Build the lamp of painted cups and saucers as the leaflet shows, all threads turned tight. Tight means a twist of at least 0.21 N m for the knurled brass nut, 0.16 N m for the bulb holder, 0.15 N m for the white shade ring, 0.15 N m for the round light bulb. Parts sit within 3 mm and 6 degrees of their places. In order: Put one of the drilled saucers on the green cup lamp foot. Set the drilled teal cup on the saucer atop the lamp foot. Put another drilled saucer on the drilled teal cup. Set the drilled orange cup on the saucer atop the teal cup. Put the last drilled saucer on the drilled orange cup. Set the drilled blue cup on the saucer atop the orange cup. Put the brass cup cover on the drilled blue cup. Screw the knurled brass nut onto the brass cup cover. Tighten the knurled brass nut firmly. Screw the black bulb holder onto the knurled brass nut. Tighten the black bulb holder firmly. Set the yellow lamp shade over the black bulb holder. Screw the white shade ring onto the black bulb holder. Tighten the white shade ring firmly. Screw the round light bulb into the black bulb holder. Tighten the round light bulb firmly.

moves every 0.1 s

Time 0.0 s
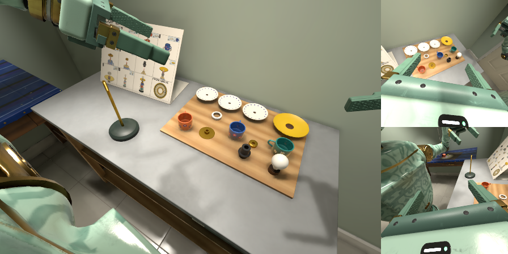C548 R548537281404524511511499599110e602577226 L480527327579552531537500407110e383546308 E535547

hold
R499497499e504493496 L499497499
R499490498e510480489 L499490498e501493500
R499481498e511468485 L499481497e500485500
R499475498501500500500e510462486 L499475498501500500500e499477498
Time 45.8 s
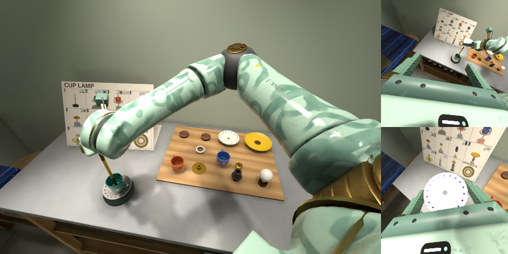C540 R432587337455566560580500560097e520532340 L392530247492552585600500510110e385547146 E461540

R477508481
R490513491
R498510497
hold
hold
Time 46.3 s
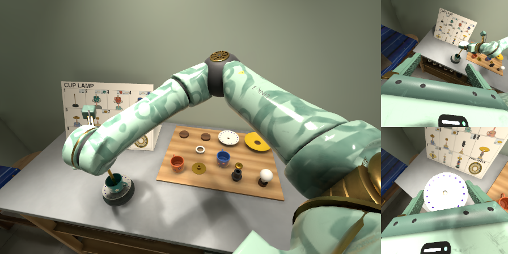C540 R427591333454565560580500560097e512535337 L392530247492552585600500510110e385547145 E461540

hold
R499501500
R498503501499500500500
R499504501
R500504500
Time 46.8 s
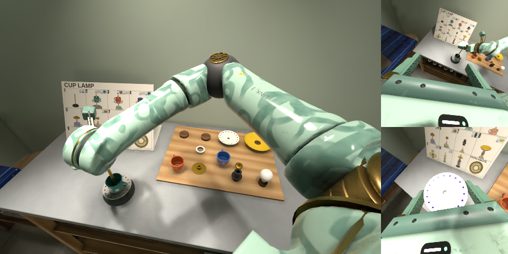C540 R427592333454566560580500560097e512536337 L392530247492552585600500510110e385548145 E461540

R501504500
R501504500
R500504500
hold
hold
hold
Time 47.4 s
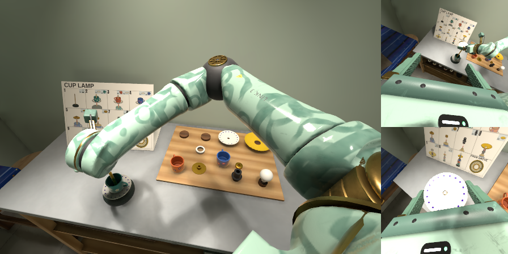C540 R427594333454566560580501560097e512537337 L392530247492552585600500510110e385548145 E461540

R501513500
R501528500
R500536500
R500538500
R500539500
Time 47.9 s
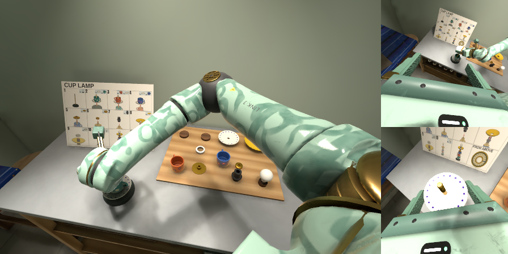C540 R427607333455566560580500560097e510547336 L392530247492552585600500510110e385548145 E461540

R500539500
R500535500
R500529500e495514494
R500520500
R500512500
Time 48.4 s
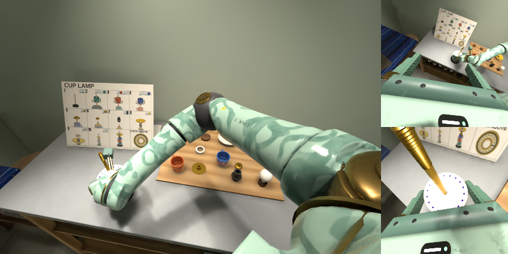C540 R427626333454566560580501560097e508557333 L391531247492552585600500510110e385548146 E461540

R500506500
hold
hold
R500500500500500500512
hold
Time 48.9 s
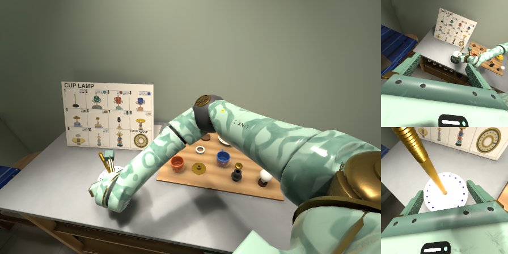C540 R427628333454566560580500560109e508558333 L391531247492552585600500510110e385548146 E461540

hold
hold
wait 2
R506490494
R512479487500501500500
R520472484500503500500
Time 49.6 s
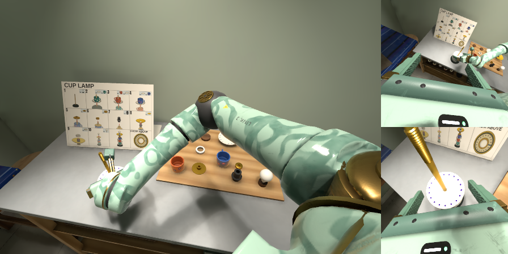C540 R429623330454566560580501560109e509556334 L391531247492552585600500510110e385548145 E461540

R529470486501505500472
R538477497501507500500
R545487509501507500500
R548495517501507500500e535494513
R548499521501507500500e538494511
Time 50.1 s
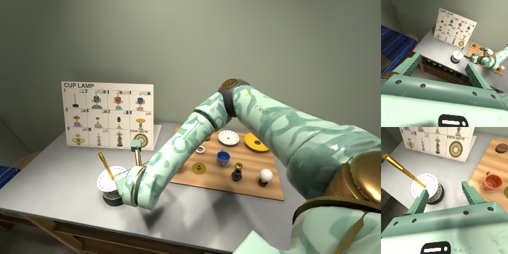C540 R453613332461565566587501550081e523551340 L392530247492552585600500510110e385548145 E461540

R547500521501507500500
R548500521501507500500
R548501522501507500500
R545504523501507500500
R538514524502507500500e533500499
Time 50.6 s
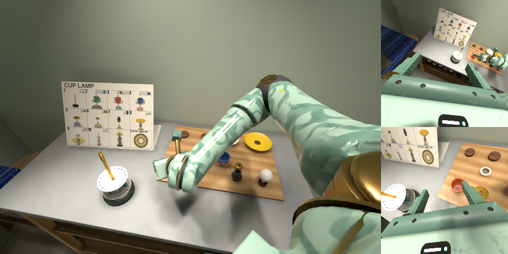C540 R476614343469563571592500540081e547550343 L391530247492552585600500510110e385548146 E461540

R529522525501507500500
R515523520501505500500
R504519513501503500500
R500511506
R500503501
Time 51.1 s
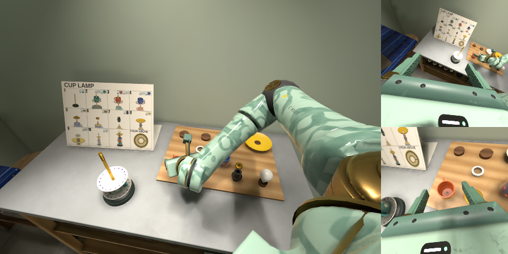C540 R483624352474562574595500533081e552553342 L392530247492552585600500510110e385548145 E461540

hold
hold
R498509505
R496518510
R496521511
R496520510
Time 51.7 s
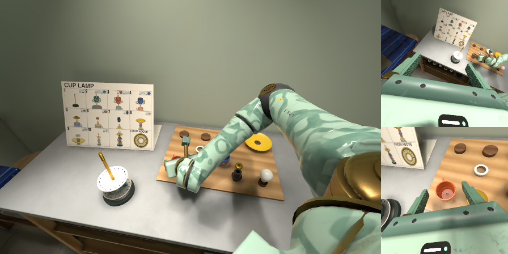C540 R482630355475562574595500533081e549555342 L392530247492552585600500510110e385548145 E461540

R498516508
R499510505
R499504502
R500501500
hold
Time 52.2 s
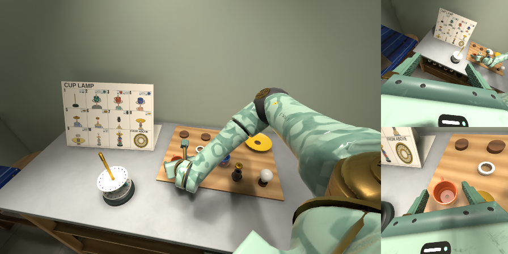C540 R481636358474562574594500533081e548557341 L392530247492552585600500510110e385548145 E461540

R501500500499500499460
R500500500500500499460
R500499500500500500460
R500499499500500501460
R500499500500500500490
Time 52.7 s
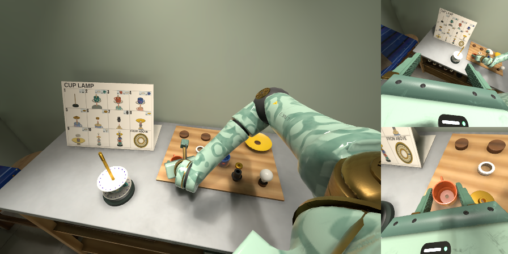C540 R481636358474562574594500533055e548557341 L392530247492552585600500510110e385548145 E461540

R501500500500500500490
R500500500500500500490
hold
hold
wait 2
R500486499500498500500e504489502
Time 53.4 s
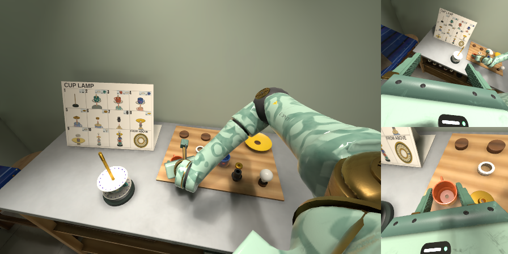C540 R481636358475563574594499533055e547557341 L392530247492552585600500510110e385548145 E461540

R497472498500494500500e512481503
R490463495500489500500e520483501
R482459492500485501500
R474458489500483501500
R469459486500482500500
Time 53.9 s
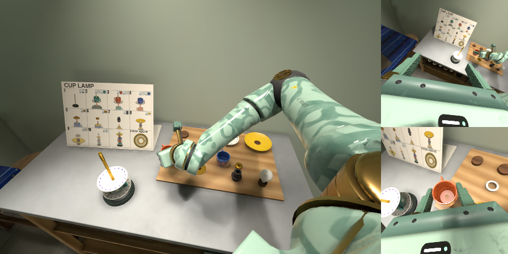C540 R471615354457563565583500556055e555547342 L391530247492552585600500510110e385548145 E461540

R467460485500482500500
R467460484500482500500
R467460483500482500500
R467460484500482501500e491472499
R468460484500482501500
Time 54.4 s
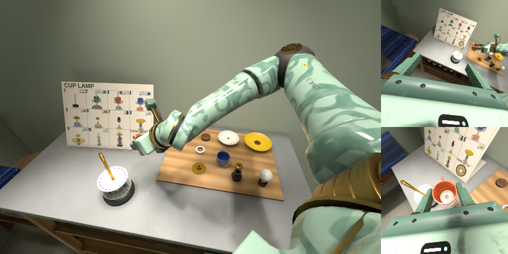C540 R453593345438563547560500580055e551533343 L391531247492552585600500510110e385548146 E461540

R468461483500482500500
R465464482499482500500
R461470480499482500500
R458482479500482501500
R459494479500484501500
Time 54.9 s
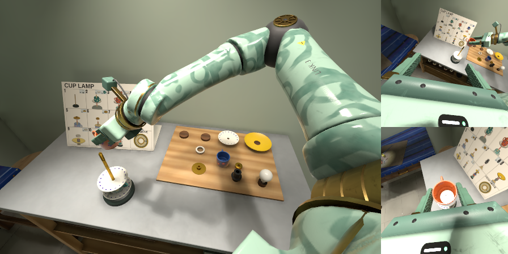C540 R432579335426563523529500596055e541520341 L391531247492552585600500510110e385548146 E461540

R472507486500490500500
R487514493
R497511498
R500504500
hold
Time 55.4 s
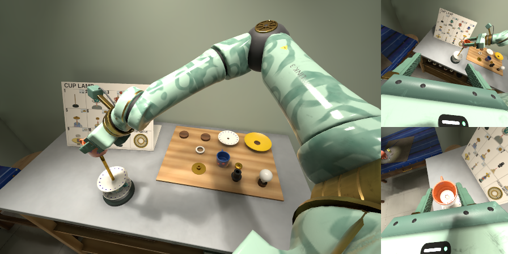C540 R426583332425563518524500597055e533522341 L391531247492552585600500510110e385548145 E461540

hold
R500502500
R499503500
R499504500
R500504500
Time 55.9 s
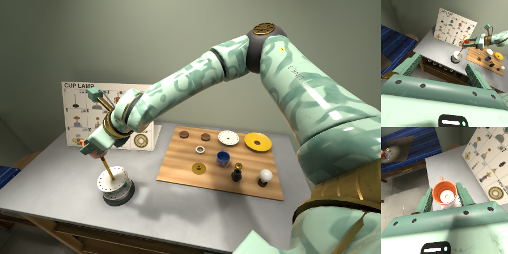C540 R426585332425563518524500597055e532523341 L391531247492552585600500510110e385548146 E461540

R501504500
R501504500
R501503500
hold
hold
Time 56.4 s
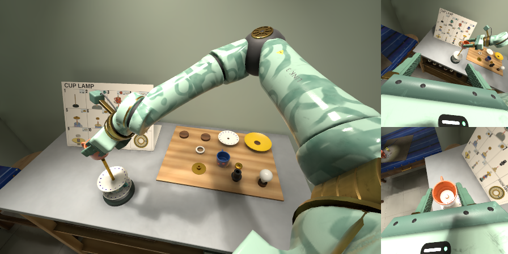C540 R426586332425563518524500597055e532525342 L391531247492552585600500510110e385548146 E461540

R500513499
R500527500
R500535501
R501538500500501501500
R501539500
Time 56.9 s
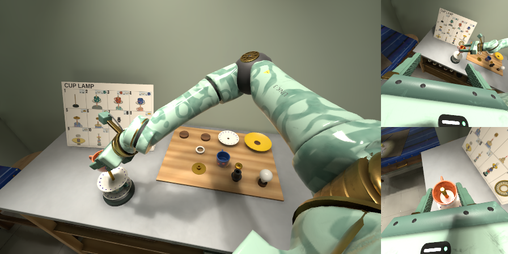C540 R426601332425563519524500597055e531537343 L391531247492552585600500510110e385548146 E461540

R501538500
R501534500
R501528500
R500519500
R500511500
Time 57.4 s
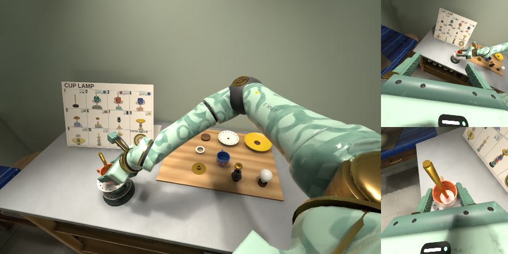C540 R426618332424563519524500597055e529550342 L391531247492552585600500510110e385548146 E461540

hold
R501501500
hold
hold
R500500500500501499527
hold
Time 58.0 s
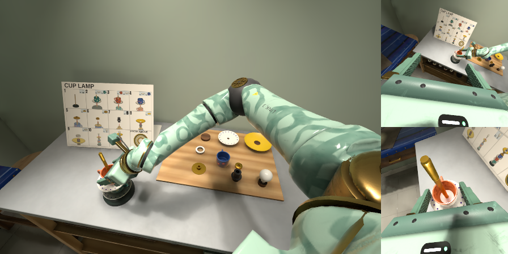C540 R426619332425563519525500597081e529551342 L391531247492552585600500510110e385548146 E461540

R500500500500500500500
hold
R501499500
hold
hold
hold
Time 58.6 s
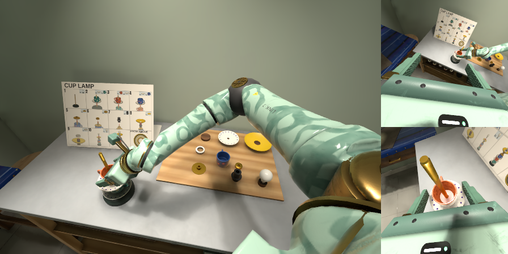C540 R426619332425563519525500597082e529551342 L391531247492552585600500510110e385548146 E461540

R509489497
R520478495500501500500
R532472497500505500500
R541473502500508501528
R546483511500510501500
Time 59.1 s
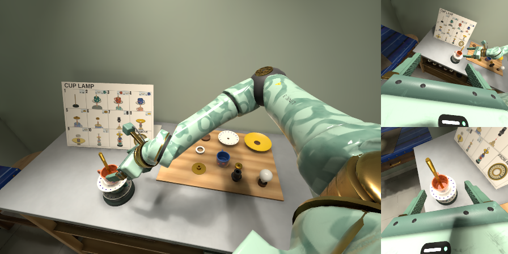C540 R441607332426562526533500594108e542545344 L391531247492552585600500510110e385548146 E461540

R548494519500510500500
R549502524500510500500
R549506526501510500500
R549507526501510500500
R549506526500510501500
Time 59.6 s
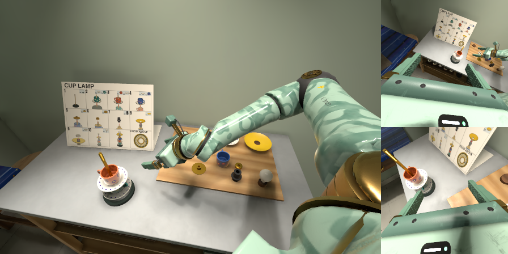C540 R465609344432562539549500587110e568546339 L391531247492552585600500510110e385548146 E461540

R549506526500510501500
R548506527501510500500
R548506526501510500500
R548506526500510500500
R549506526500510500500
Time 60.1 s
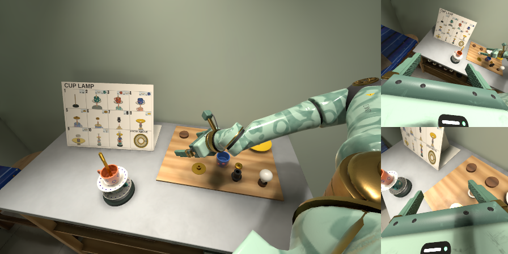C540 R495612361441561552566500575110e590545328 L391531247492552585600500510110e385548146 E461540

R549507526500510501500
R548506526501510501500
R549506526501510500500
R549506526500510500500e517497480
R549507525500510500500e515499481
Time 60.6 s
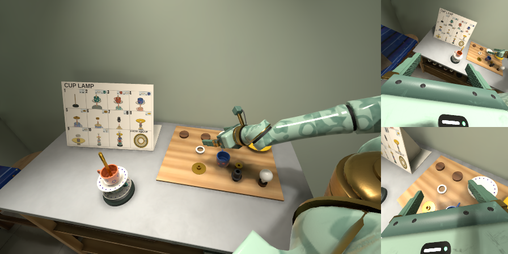C540 R519615374450560562578500563110e603543316 L391531247492552585600500510110e385548146 E461540

R549507526501510500500e512499484
R547508526501510500500e507499489
R540517528500510500500e498502501
R531525529500510500500e488505514
R515526523501507500500
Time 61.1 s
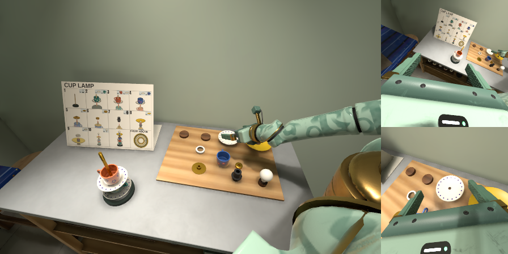C540 R543625391463560571589500546110e604543314 L391530247492552585600500510110e385548145 E461540

R503522515501504500500
R498512506
R499504501
hold
hold
hold
